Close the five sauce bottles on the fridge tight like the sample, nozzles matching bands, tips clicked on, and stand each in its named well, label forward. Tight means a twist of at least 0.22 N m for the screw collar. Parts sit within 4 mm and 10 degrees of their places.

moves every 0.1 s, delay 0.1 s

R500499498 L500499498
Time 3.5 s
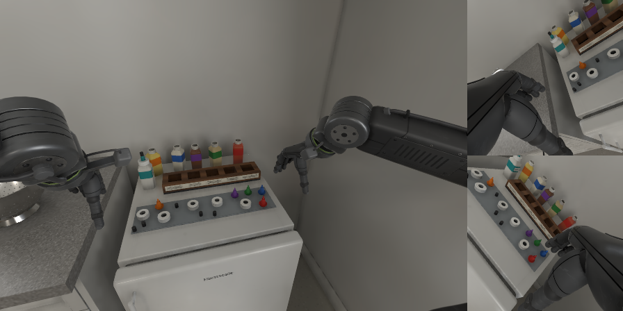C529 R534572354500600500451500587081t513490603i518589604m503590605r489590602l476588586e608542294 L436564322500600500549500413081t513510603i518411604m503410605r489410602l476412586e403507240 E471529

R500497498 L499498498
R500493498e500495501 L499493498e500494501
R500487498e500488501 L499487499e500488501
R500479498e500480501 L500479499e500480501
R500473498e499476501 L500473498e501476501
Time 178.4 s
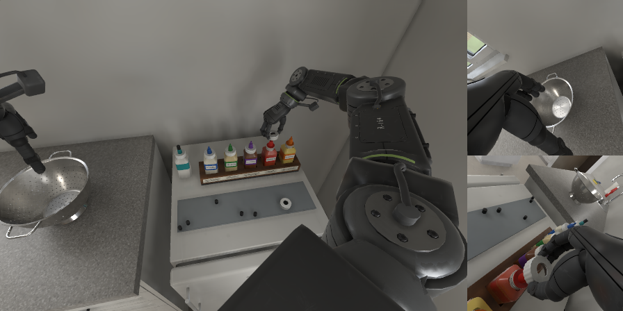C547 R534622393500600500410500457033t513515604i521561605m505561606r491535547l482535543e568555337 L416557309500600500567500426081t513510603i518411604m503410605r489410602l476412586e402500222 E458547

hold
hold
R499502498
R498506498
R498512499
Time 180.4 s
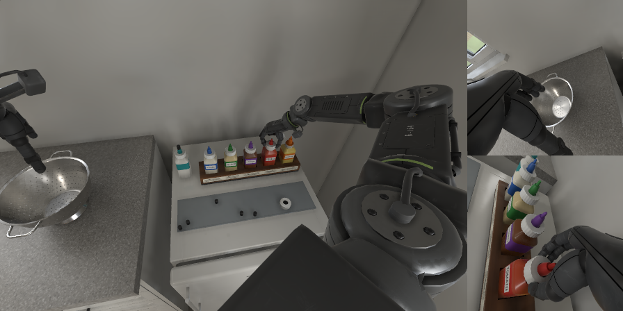C547 R533634394501600499415502553033t511515604i520561605m506561605r491536547l482535543e585553327 L416557309500600500567500426081t513510603i518411604m503410605r489410602l476412586e402500222 E458547

R499500497501540501500
R499500497501539501500
R500500498501542500500t504515497
R500500499501550500500
R500500500501558500500
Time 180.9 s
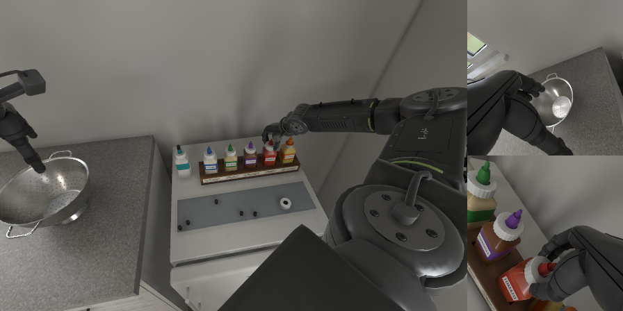C547 R533635393500600499460501591033t511516604i520561605m506562605r491536547l482535543e587553325 L416557309500600500567500426081t513510603i518411604m503410605r489410602l476412586e402500222 E458547

R500500499501565500500e476503521
R500500499501567499500
R500500499501569499500
R500500498501564498500e457504527
R500500497500544498500
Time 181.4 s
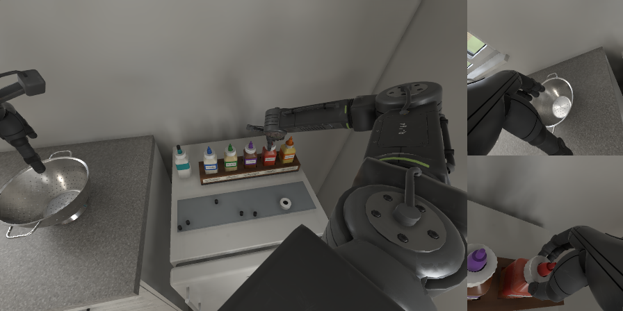C547 R533635394499600500552501586033t512515604i520561605m506561605r491536547l482535543e574555334 L416557309500600500567500426081t513510603i518411604m503410605r489410602l476412586e402500222 E458547

R500499497500522498500
hold
Rt504515497i498492498
hold
Rt502511498i499494499m500494499
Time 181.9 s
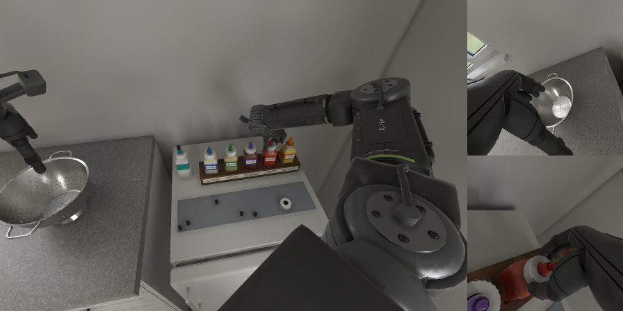C547 R534635393500600500574500568033t513515604i520561605m506561605r491536547l482535543e570555336 L416557309500600500567500426081t513510603i518411604m503410605r489410602l476412586e402500222 E458547

R499500499500499500500t499503500i500498500m500498500
R499500499500497500500t498500500i500501500m500501500
R500500498500496500500t498499500i500501500m500501500
R500500498499490501500t499498500i500502500m500502500
R500499499498470502500t499497500i500502500m500502500
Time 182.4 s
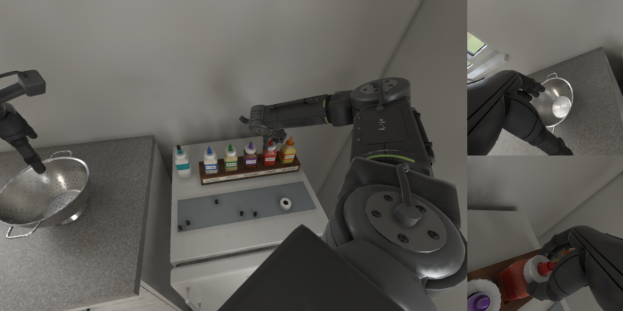C547 R534635393500600500571500570037t513514605i520563605m506563606r491536547l482535543e571555336 L416557309500600500567500426081t513510603i518411604m503410605r489410602l476412586e403500222 E458547

R500499499496448503500t500497500i500503500m500503500
R501498499494433503500
R501498498493429502500i500501500
R500498499494432501500t500500499i500501500r500500501l500500501
R500498500495438500500t500501500r500499503l500500502
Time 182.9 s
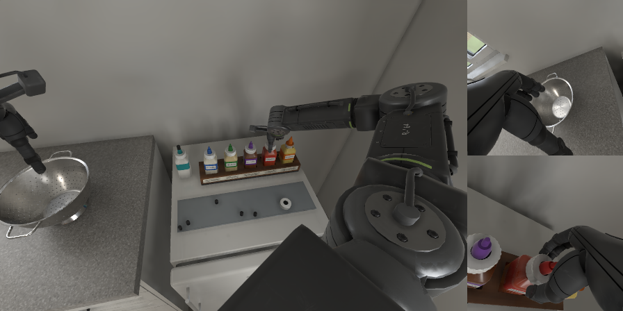C547 R533635393501600490499510600043t512511605i520566605m506567606r491536547l482535543e583553328 L416557309500600500567500426081t513510603i518411604m503410605r489410602l476412586e402500222 E458547

R499498501496441500500r500499503l500500502
R499497501496442499500r500499502
R499497500496441498500r500500501l500500501
R499498498498437498500r500500501e480503517
R498498498499432500500l500499501
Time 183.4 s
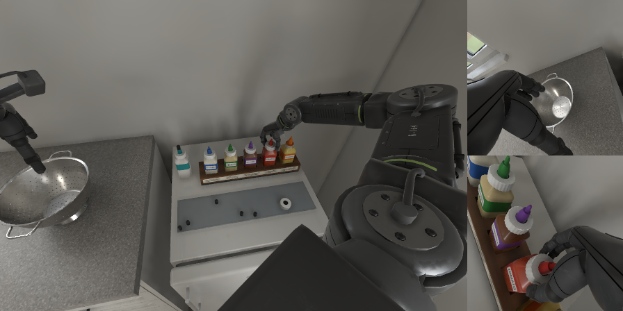C547 R534635393514598489423518561043t513512605i520567605m506567606r492535550l481535545e581554329 L416557309500600500567500426081t513510603i518411604m503410605r489410602l476412586e402500222 E458547

R498498498500428501500
R498498497500426501500
R499498497500426501500
R499498497500430501500r500499501l501500501
R500499497499451500500r500500502e462509514
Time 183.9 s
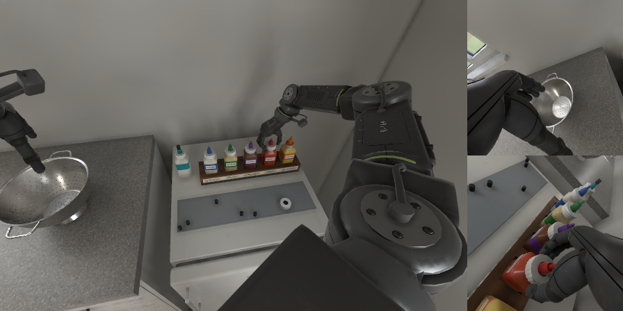C547 R534635393517598505406518472043t513512605i520567605m506567606r492535551l481534546e569557336 L416557309500600500567500426081t513510603i518411604m503410605r489410602l476412586e402500222 E458547

R500499497499474500500r500500502l500500501
Rl500500501
Rr500500502l500500501
Rl500500501
Rr500500502l500500501
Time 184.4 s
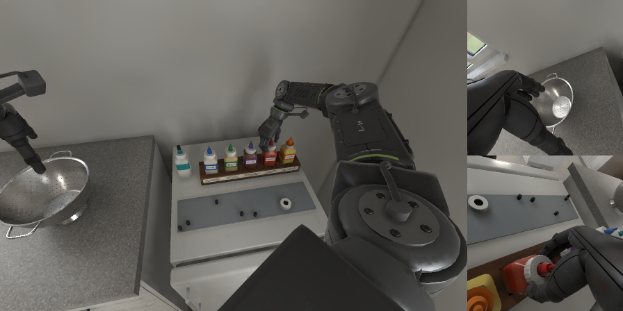C547 R533635393512599511426516434043t513512605i520567605m506567606r492534553l482534548e560559340 L416557309500600500567500426081t513510603i518411604m503410605r489410602l476412586e402500222 E458547

Rl500500501
Rt500505500i500495500m500494500r500499501l501499502
R500499498501501499500
R500499498501503500500t500505500i500495500m500494500
R500499498501504500500t500501500i500499500m500498499
